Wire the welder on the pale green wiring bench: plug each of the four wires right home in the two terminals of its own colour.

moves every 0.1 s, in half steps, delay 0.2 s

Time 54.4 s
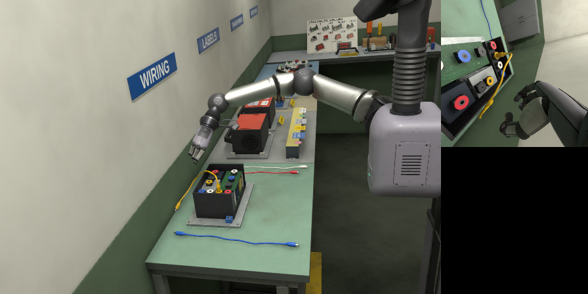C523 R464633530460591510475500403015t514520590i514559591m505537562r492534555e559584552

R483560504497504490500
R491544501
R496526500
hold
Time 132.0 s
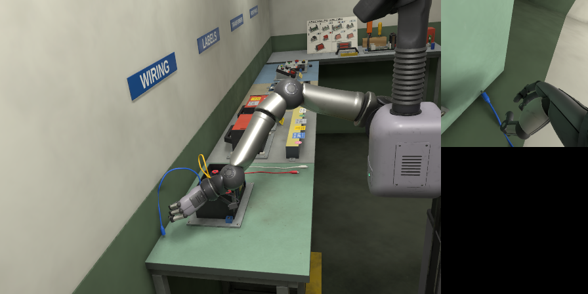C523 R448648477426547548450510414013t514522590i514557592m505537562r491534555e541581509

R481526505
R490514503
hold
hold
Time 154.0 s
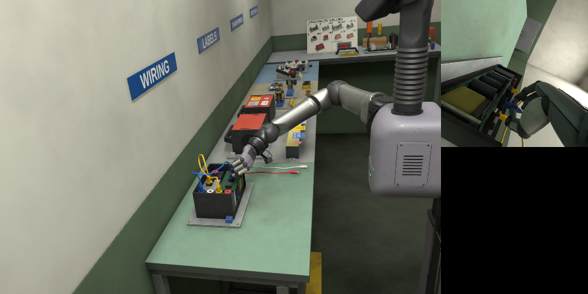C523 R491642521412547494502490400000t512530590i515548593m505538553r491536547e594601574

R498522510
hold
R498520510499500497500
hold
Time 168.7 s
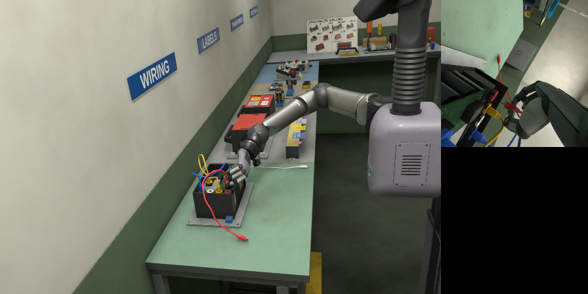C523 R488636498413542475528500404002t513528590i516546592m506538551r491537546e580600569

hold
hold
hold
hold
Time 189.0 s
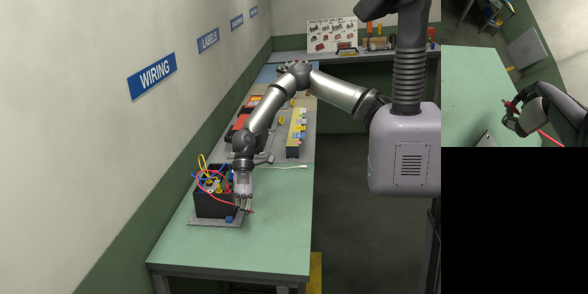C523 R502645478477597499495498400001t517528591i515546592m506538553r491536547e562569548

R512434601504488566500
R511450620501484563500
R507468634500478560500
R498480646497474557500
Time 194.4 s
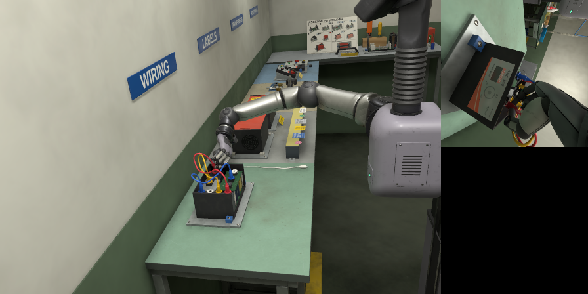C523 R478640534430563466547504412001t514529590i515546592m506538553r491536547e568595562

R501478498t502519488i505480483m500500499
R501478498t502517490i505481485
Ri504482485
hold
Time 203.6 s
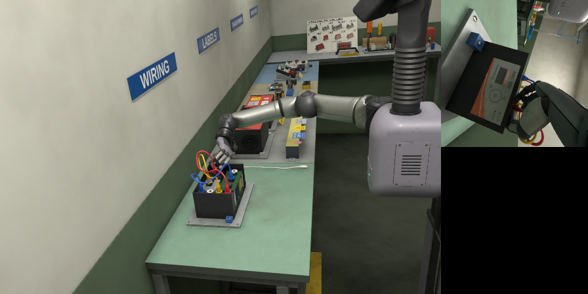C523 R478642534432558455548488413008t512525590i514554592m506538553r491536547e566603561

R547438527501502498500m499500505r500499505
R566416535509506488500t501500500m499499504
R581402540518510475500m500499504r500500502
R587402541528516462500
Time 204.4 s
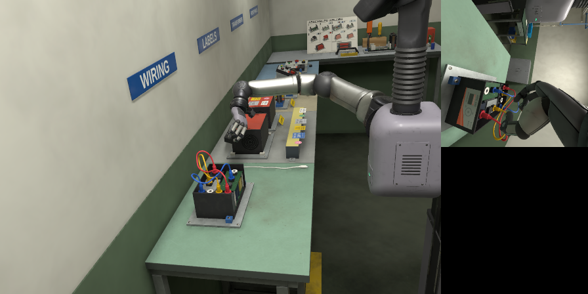C523 R499620546445580474535494407013t514522591i514558591m505536562r491534555e585588571

R609532539522528438500
R616556539518528438500
R620574539514528437500
R620586534510528437500
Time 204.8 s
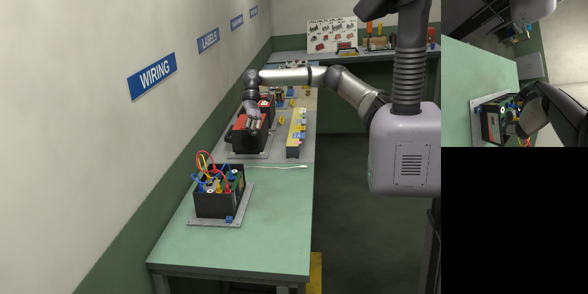C523 R517624553473596493519498402013t514521591i514558591m505536562r491534555e595586573

R619590532508530436500
R616594528503532437500
R610594526500534440500
R601596521497534443500
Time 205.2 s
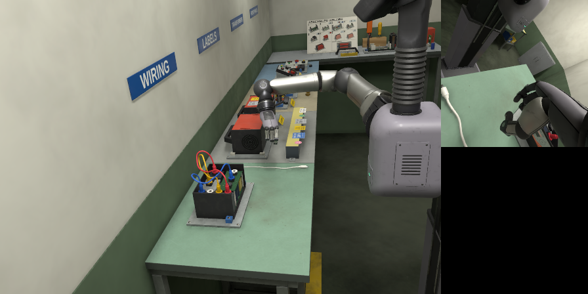C523 R538638560507600499501499400013t514521591i514558591m505536562r491534555e604592575

R592596517495534448500
R573592512495528459500
R555584509495520470500
R533566504497512481500
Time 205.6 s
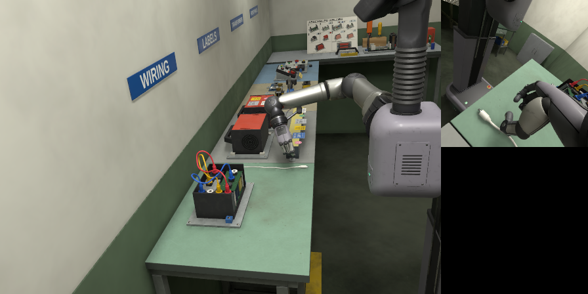C523 R554654563535593493482499402013t514521591i514558591m505536562r491534555e610597575

R516548502
R506526500
R503512499501502498500
hold
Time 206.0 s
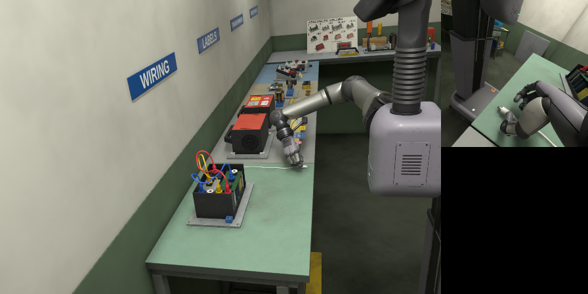C523 R559663564543590489477499403013t514521591i514558591m505536562r491534555e609598575

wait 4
R499498497
hold
R497498497
hold
hold
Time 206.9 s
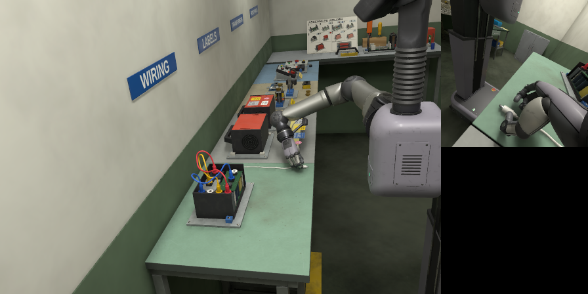C523 R559664564543590489476500403013t514521591i514558591m505536562r491534555e609598575

hold
R503508499500496500500
R504514501502494501500
R504518501
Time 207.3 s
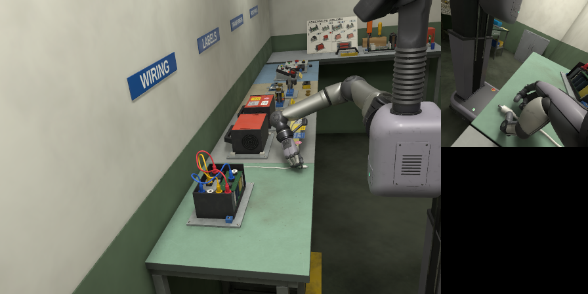C523 R559664563543590489476500403013t514521591i514558591m505536562r491534555e609598575

R502516501
hold
R501506498
hold
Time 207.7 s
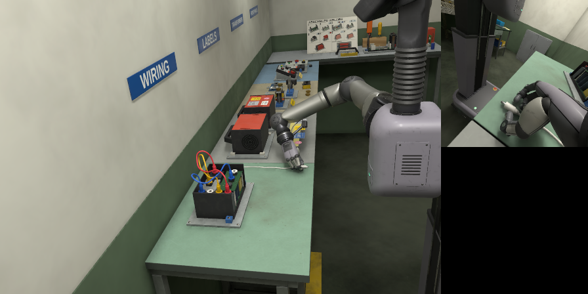C523 R559667564543590491479500402013t514521591i514558591m505536562r491534555e608598575

hold
hold
Rt500505500i500495500
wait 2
Ri501495500
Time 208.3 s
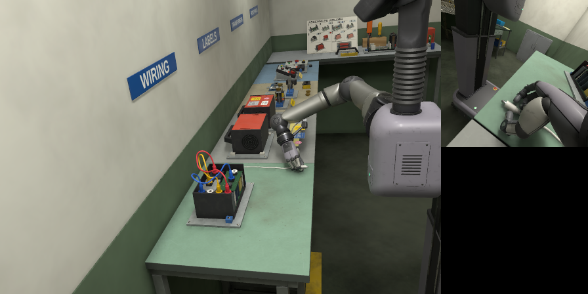C523 R559667564543590491479500402009t515524591i515554592m505536562r491534555e608598575

Ri501495500
Rt500502500i501495500
Rt500502500i500495500
Rt500499500i499500500
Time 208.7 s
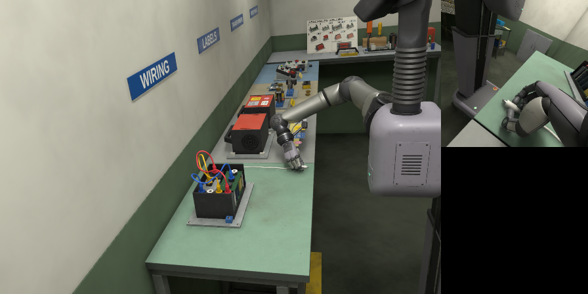C523 R559667564543590491479500402004t515526590i516549592m505536562r491534555e608598575

Rt500504498i501495497m500500499r500500499
Rt501510494i502490493m500500497r500500497
Rt501515492i503486491
Rt501510495i502491495m500500497
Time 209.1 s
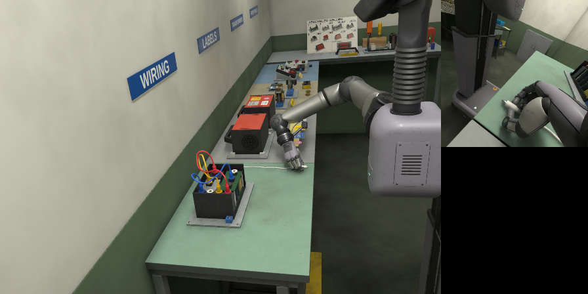C523 R559667564543590491479500402002t515527590i516547591m505536561r491534554e608598575

Rt501506498i501494498m500500497r500500498
Rr500500498
Rm500500497r500500498
Rr500500498
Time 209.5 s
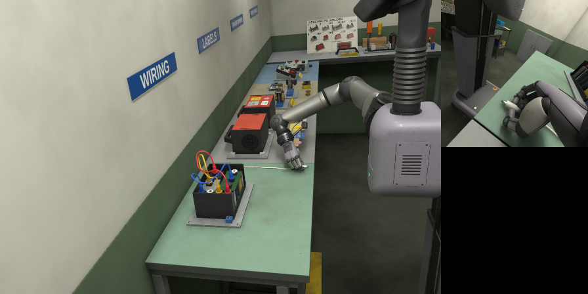C523 R559667564543590491479500402002t515528590i516547591m505536557r491534552e608598575

hold
Rm500500498r500501498
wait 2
Rm500501499r500501498
hold
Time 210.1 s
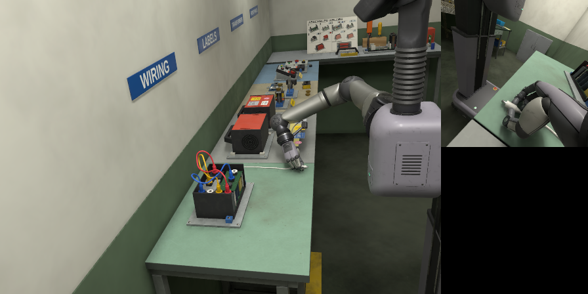C523 R559667564543590491479500402002t515528590i515547591m505537553r491535548e608598575

hold
R501488498t501510496i502490494
R501472498t501511495i502489493
R498450495499500502500t501512495i502488493
R496430488500498504500r500501500
R493410469502496512500t502512494
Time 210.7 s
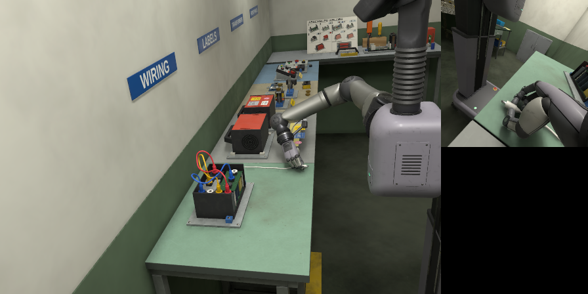C523 R559665564543590491479500402002t514528590i517547591m505537553r491536547e609598575

R489396451505494521500
R487388430506492528500
R483384418506492535500t503514493i502487492
R482384409505490536500t503516491i503485490
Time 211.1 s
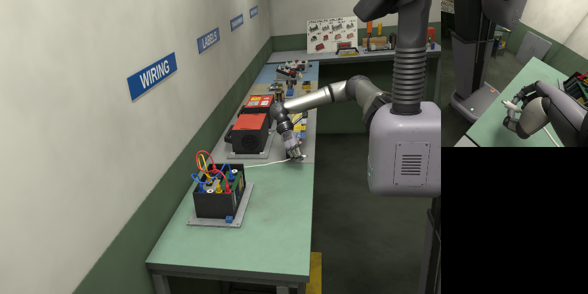C523 R557651559536593493481500402001t514528590i516546591m505537553r491537547e616599575

R481384406504490538500t503519489i503483488
R479386406504490540500t503521487i504482486
R479386406504490540500t504523485i505480484
R478390403504490540500t504525483i505478481
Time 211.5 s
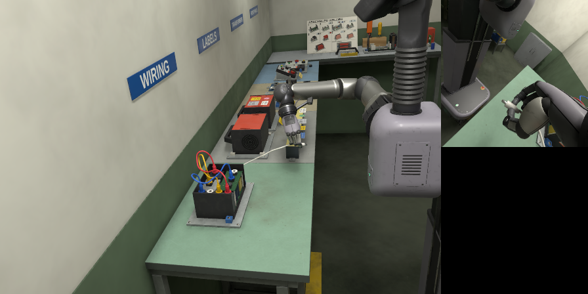C523 R554632545516599498486500401001t514528590i516546591m505537553r491537547e619599574

R475396400502488537500
R472404392501488535500
R468414386501488535500e451446498
R463422380500488532500
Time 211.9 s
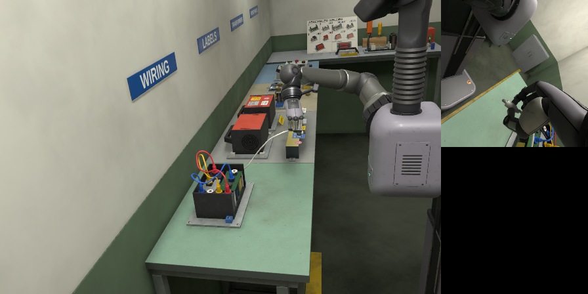C523 R549614530494600501492500400000t514529590i516546591m505537553r491537547e616593575

R462428378500486532500
R459434374498486532500
R457442374498486532500
R450460371497486529500
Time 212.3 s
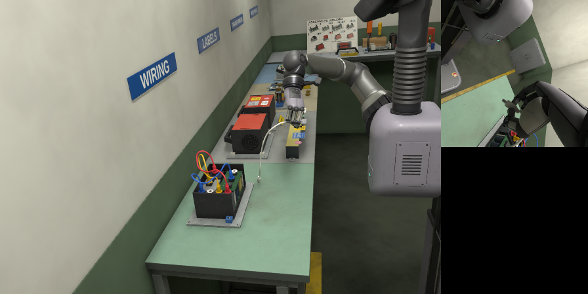C523 R543601511475597500500500400000t514529590i516546591m505537553r491537547e606582573

R444478370497488529500
R437500372496488526500
R431516374497488525500
R422530381497488525500
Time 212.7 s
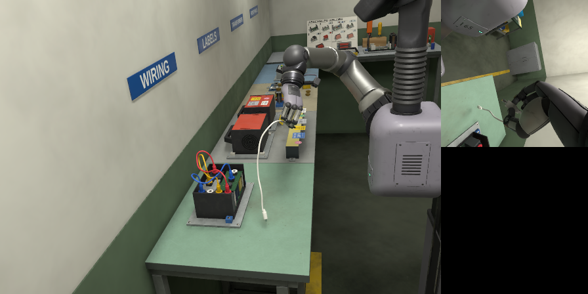C523 R534595490460592497507500400000t514529590i516546591m505537553r491537547e593570567

R413540393496488526500e403474440
R399552417495490528500
R388562445495492530500
R382568483495498535500
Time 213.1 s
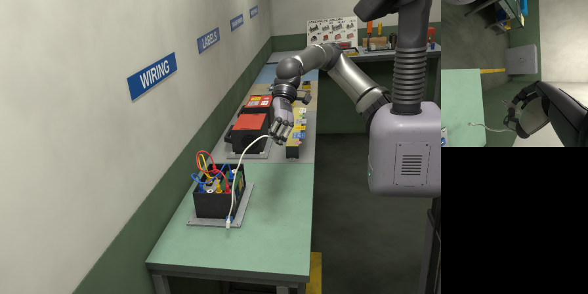C523 R521599471448585493514500401000t514529590i516546591m505537553r491537547e577564557

R381568518494502536500
R389564557495508539500
R399556587495510539500
R409548606496514542500e517562543
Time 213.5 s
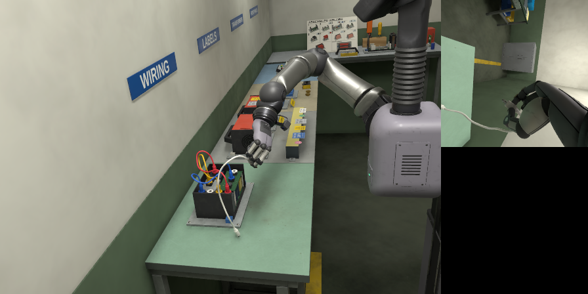C523 R502609467434574489516499401000t514529590i516546591m505537553r491537547e569569555

R415542613497514540500t505522485i505479483m500501499e521568545
R418536616497514540500t504519489i504482487r500500499
R421534613498514538500t503514492i503486490m500501498
R433550598500514532500t502511494i502488493
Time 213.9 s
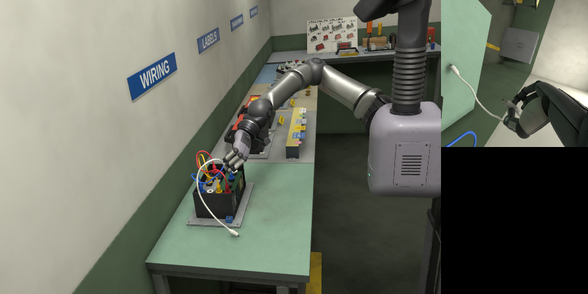C523 R486617484419558492509499400000t515529590i516546591m505538553r491537547e572579562

R448568578500512526500m500499500
R468580548t502512494
R483578526
R494564509
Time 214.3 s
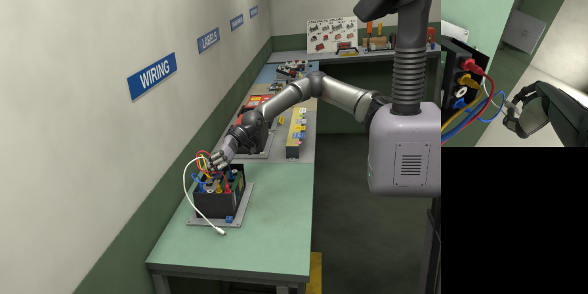C523 R475625500410542497503499400002t515528590i517546592m505538552r491537546e573592565

R499546502t501513493i501487492r500500501
R501526498
hold
hold
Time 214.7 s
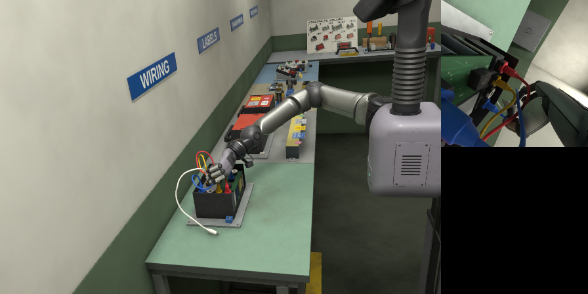C523 R474635502409541498502500400001t515528590i517546592m505537552r491537546e573598566

hold
hold
hold
R500506494494500500500
R500510496487500501500
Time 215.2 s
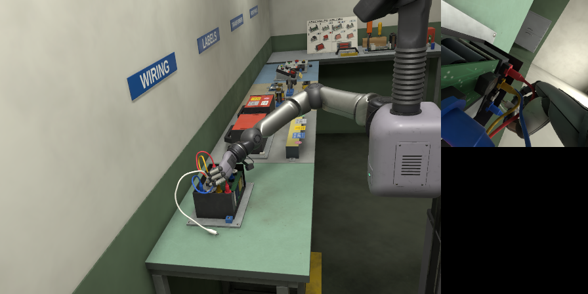C523 R474636502409541498502500400001t514528590i517546592m505537552r491537547e572598565

R499514497
R500514500491500501500t502516492i502485491
R501514498t503518490i503483488
R501514498t503520488i503481486
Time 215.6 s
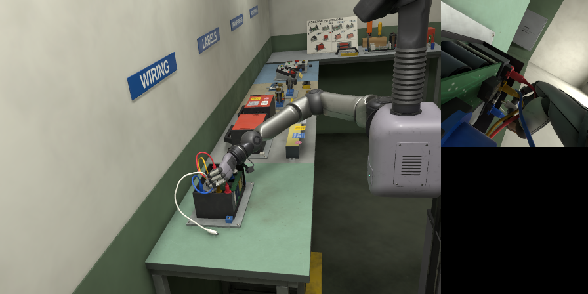C523 R474637502409541496502494400001t514528590i516546592m505537552r491537547e573605566

R503512499t504523485i505479483
R504510500t504525483i505478481
R503510499t505526482i506477480
R501510498
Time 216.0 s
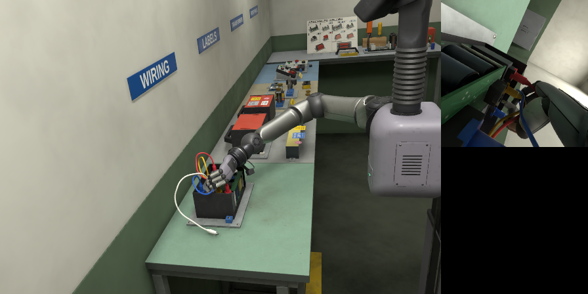C523 R474639502409541496501493400000t514529590i516546592m505537552r491537547e574607566

R499508497501500492500
R499508497499498480500
R499506497497498469500
R498506499496496460500
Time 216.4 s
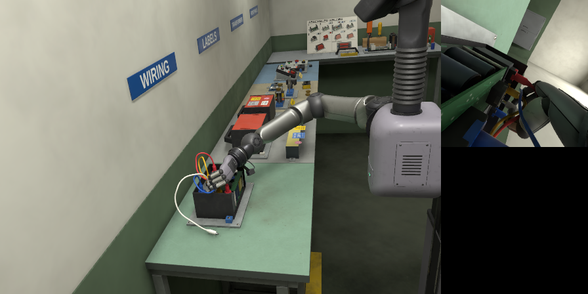C523 R474639502411545495501493400000t513529590i515546592m505538552r491537547e573606566

R500504500496496455500
R500506500495494457500
R502508501497496469500
R502512501
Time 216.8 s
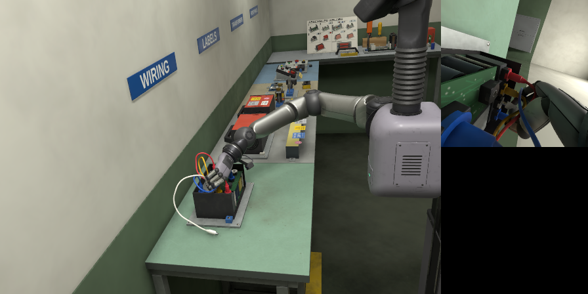C523 R474640502423563493501490401000t512529590i515546592m505537552r491537547e570603564

R504512501i506475478
hold
hold
R504506500i506476479
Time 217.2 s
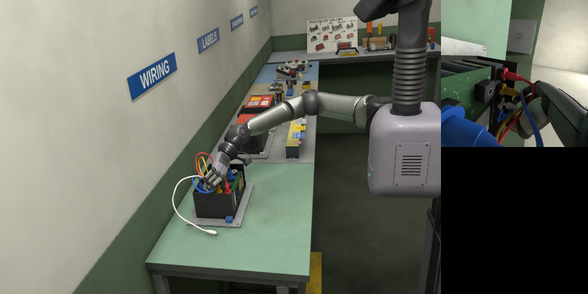C523 R474641502427568491501489401000t511530590i515547592m505537552r491537547e568602563

R504500500t507524483i506476480
R503494499t507523484i506477481
R503486499500500500500
R501482498t507523485i506478482
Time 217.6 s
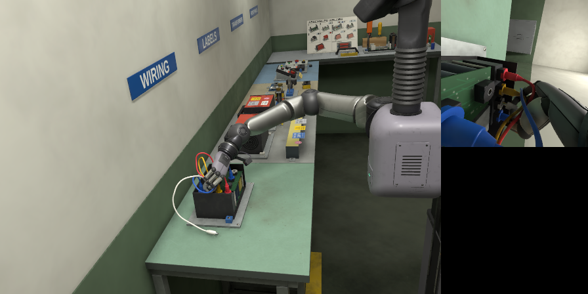C523 R474640502428569491501489401000t511530590i515547592m505537552r491537547e568602563

R500478496499500502500t506521486i505479484
R500484496t505517490i504483488m500501500r500500499
Rt504513493i503487492m500501499
Rt503512494i502488493m500501500
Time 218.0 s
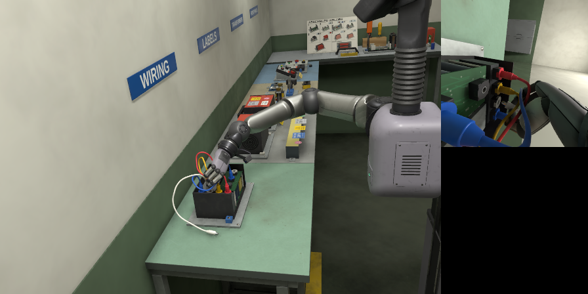C523 R474638502427568491501489401000t512529591i515546592m505538552r491537547e568601563

hold
Rm500500501
hold
hold
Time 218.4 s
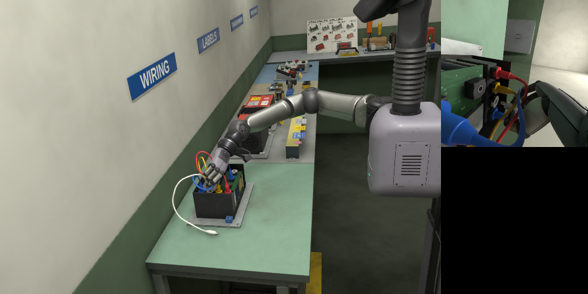C523 R474637502427568491501489401002t513528591i517546593m505539552r491537546e568601563

hold
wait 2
R503498497502500507500
R504498495500502515500
R506496496499504523500
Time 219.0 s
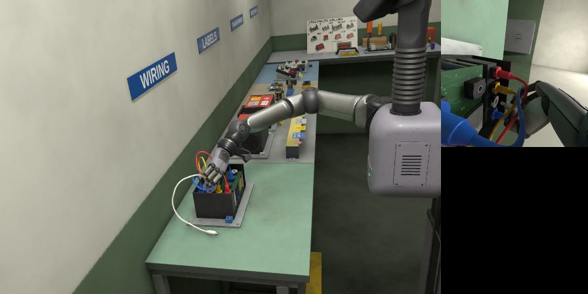C523 R474637502427568491502489401002t512528591i517546593m505538552r491537546e569601563

R506496496499504530500
R506496496498504532500
R506500496501502530500
R505500498500502526500
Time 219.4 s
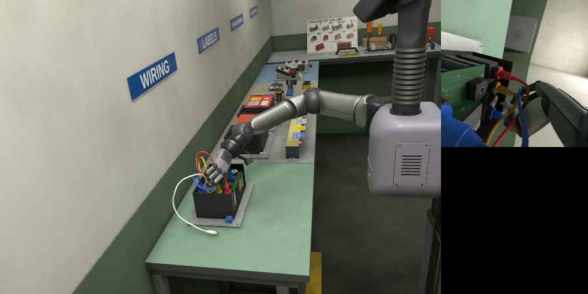C523 R474637502420560492501489401002t512528591i517546593m505538552r491537546e571602564

R503502497500502522500
R503500497500502515500
hold
hold
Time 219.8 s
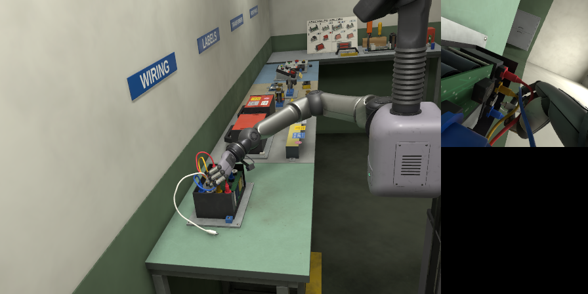C523 R474636502412547493502489401002t512528591i517546593m505538552r491537546e574605566

hold
hold
R501500496494500500500
R501504498489500500500
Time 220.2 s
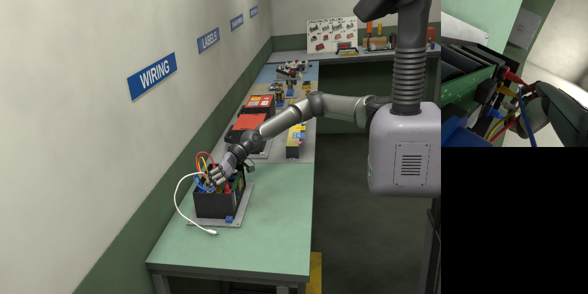C523 R474637502410544494502489401002t512528591i517546593m505538552r491537546e574606566

R501508498
R500510500
R501510498i501488493r500500501
R501512498
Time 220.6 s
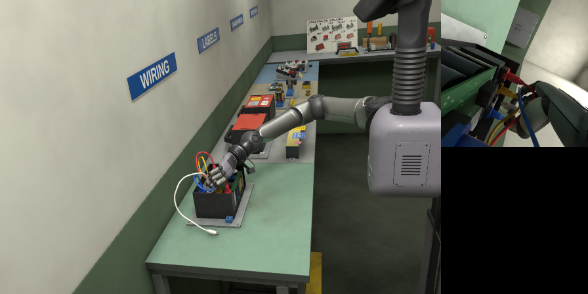C523 R475637501410544492502485401001t512528591i517546593m505538552r491537546e575610566

R503508499
R504506500
R503506499t504514492i503486491
R501508498499500497500t504516491i503484489
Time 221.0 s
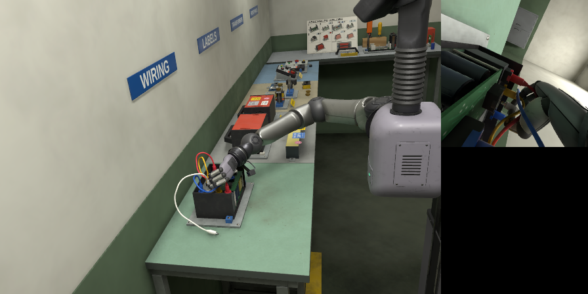C523 R475639502410543492502484401002t512528591i515546593m505538552r491537547e575611566

R499506497499500491500t505518489i504483487
R498506499498498482500t505520488i504481486
R498504499496496473500t505522486i504480484
R496504499495494464500t506523485i505479483e480490490
